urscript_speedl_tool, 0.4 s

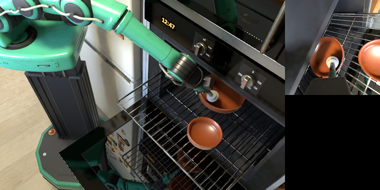R 261 747 556, 54 81 23, -26 42 -87, 40. Camera 800, 0 80 60, 100 0 0

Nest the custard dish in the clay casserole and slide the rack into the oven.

speedl(in_tool([-0.019, 0.022, 0.058, 0.00, 0.00, 0.00]), a=5)
rq_move(0)
